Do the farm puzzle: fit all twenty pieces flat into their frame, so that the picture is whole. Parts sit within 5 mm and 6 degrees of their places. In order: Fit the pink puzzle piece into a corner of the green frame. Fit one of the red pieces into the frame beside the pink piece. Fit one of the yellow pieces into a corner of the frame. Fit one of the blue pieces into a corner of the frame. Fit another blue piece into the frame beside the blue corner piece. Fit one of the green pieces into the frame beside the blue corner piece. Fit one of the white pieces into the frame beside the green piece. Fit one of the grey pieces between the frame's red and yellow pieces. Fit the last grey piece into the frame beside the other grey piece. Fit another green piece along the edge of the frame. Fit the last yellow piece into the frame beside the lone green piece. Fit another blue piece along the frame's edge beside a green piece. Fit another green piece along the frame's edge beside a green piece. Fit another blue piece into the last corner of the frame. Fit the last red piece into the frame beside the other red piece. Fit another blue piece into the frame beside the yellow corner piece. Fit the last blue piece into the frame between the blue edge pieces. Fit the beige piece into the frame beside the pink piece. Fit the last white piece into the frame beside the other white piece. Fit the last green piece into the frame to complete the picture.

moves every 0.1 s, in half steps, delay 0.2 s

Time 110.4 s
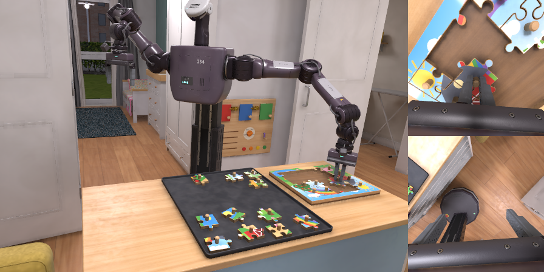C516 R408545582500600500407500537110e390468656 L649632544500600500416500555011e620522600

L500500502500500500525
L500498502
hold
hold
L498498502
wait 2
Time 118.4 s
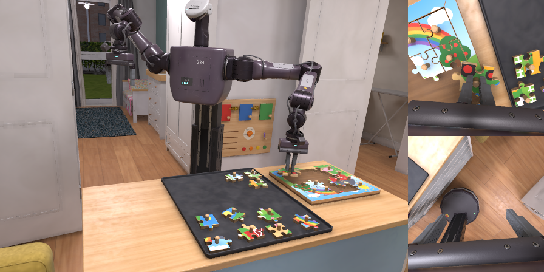C516 R409545582500600500407500537110e390469656 L595620538499600500400499506011e621524602

L585500585500464498500e486494587
L570504578500468500500
L552510566500474500500
L534516547502482498500
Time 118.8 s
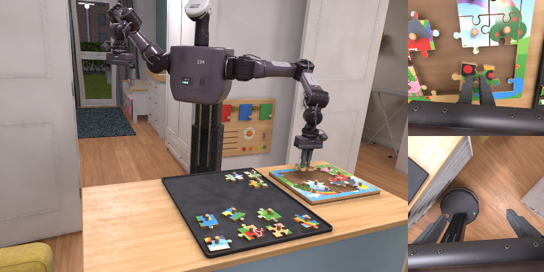C516 R409545582500600500407500537110e390468656 L616620556500600500403500477011e619522624

L519516529502488498500
L508510513500494500500
hold
hold
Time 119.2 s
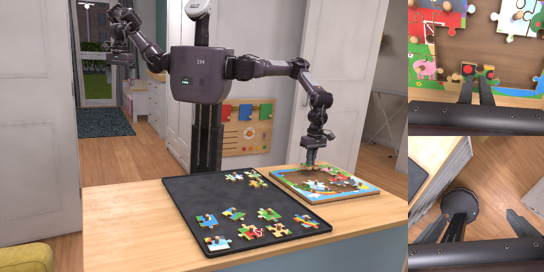C516 R409545582500600500407500537110e390468655 L625623566500600501407500463011e617521631

hold
hold
L498498502
L496498503
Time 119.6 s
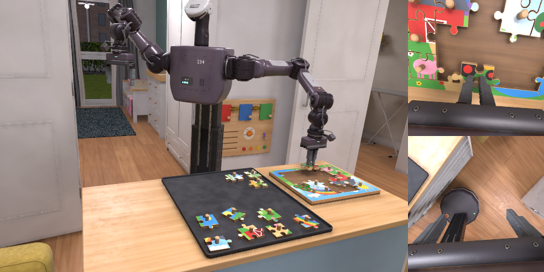C516 R409545582500600500407500537110e390468656 L625624567500600500407500462011e617521632

hold
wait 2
L498500502
L498504500498498500500
L498508500
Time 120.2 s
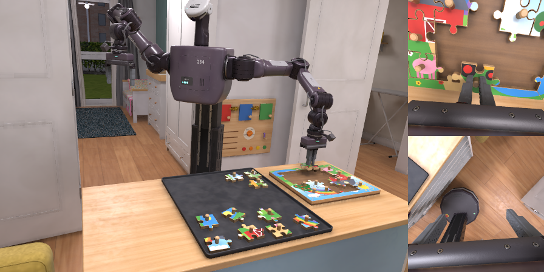C516 R409545582500600500407500537110e390468655 L625624567500600500407500462011e617521632

L498510502
L498510502
L498508502
L498508502500498500500e502508498
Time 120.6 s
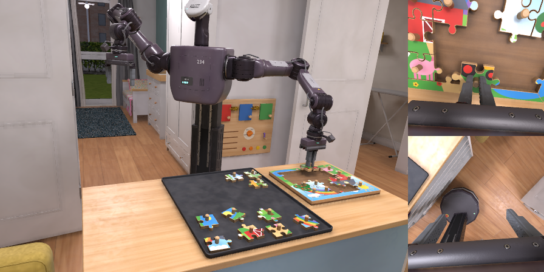C516 R409545582500600500407500537110e390468655 L625625567500600500408500461011e617522632

L498510502e499512496
L498510502
L498510500
L498510502
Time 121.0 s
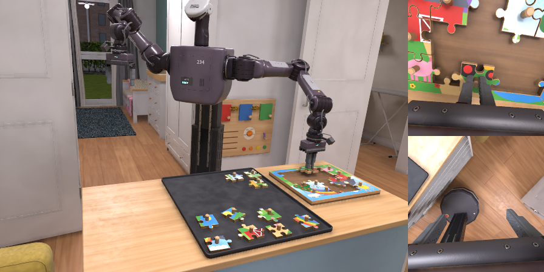C516 R409545582500600500407500537110e390468656 L625628567500600500408500460011e617523631

L500508502
L500508502
L498510502
L498508502
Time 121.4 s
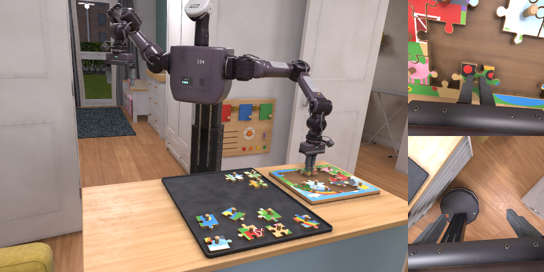C516 R409545582500600500407500537110e390468655 L625631567500600500408500460011e617524630

hold
L498498502
hold
hold
L500498502
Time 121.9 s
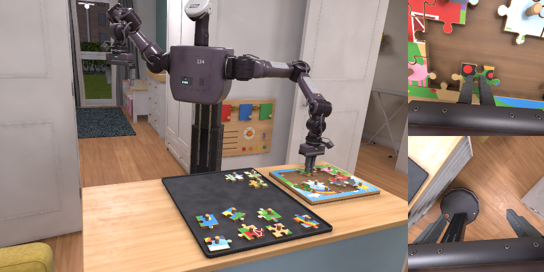C516 R408545582500600500407500537110e390468655 L624632567500600500408500460011e618524629

hold
hold
L498496502500500500525
hold
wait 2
